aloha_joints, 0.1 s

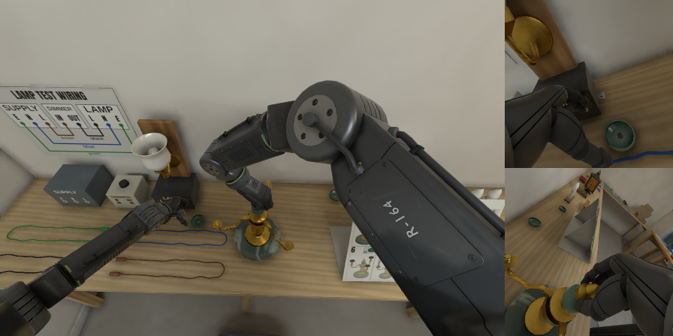R joints 103 -20 -145 68 126 -80 172, 469 5 1044, 3 1 -100, -24 -97 -2, 19, tips 14 24 104, 20 56 106, 4 55 105, -8 36 47, -18 35 43. L joints 15 44 -42 87 22 -36 63, 514 267 881, 8 -30 -95, -96 -27 1, 70, tips 12 2 105, 20 -80 105, 5 -80 106, -8 -34 55, -18 -32 50. Torso joints 915. Base. Head 3 49. Camera 133 5 1583, 66 3 -75, 5 -100 0
[0.256, 0.772, -0.731, 1.512, 0.384, -0.630, 1.106, 0.86, 0.012, 0.002, 0.105, 0.020, -0.080, 0.105, 0.005, -0.080, 0.106, -0.008, -0.034, 0.055, -0.018, -0.032, 0.050, 1.790, -0.353, -2.526, 1.184, 2.197, -1.402, 2.994, 0.23, 0.014, 0.024, 0.104, 0.020, 0.056, 0.106, 0.004, 0.055, 0.105, -0.008, 0.036, 0.047, -0.018, 0.035, 0.043, 0.915, 0.000, 0.000, 0.000, 0.051, 0.850]

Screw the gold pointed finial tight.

[0.257, 0.773, -0.731, 1.511, 0.386, -0.629, 1.105, 0.86, 0.012, 0.002, 0.105, 0.020, -0.080, 0.105, 0.005, -0.080, 0.106, -0.008, -0.034, 0.054, -0.018, -0.032, 0.049, 1.806, -0.349, -2.507, 1.239, 2.120, -1.377, 2.948, 0.07, 0.014, 0.025, 0.104, 0.020, 0.056, 0.106, 0.004, 0.055, 0.105, -0.008, 0.036, 0.047, -0.018, 0.035, 0.043, 0.915, 0.000, 0.000, 0.000, 0.049, 0.849]
